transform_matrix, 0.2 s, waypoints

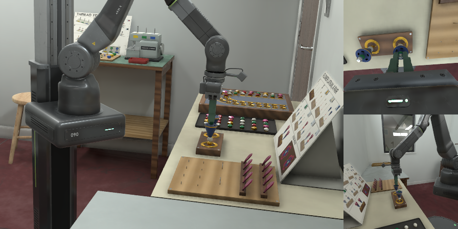R 423 293 106, 0 0 -100, 71 -71 0, 11. Base. Camera 1569 -739 538, -77 58 -27, 59 81 6
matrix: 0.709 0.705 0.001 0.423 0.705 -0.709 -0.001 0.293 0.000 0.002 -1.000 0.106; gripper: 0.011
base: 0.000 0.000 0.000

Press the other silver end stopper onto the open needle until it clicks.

matrix: 0.709 0.705 -0.002 0.422 0.705 -0.709 -0.002 0.292 -0.003 0.001 -1.000 0.097; gripper: 0.000
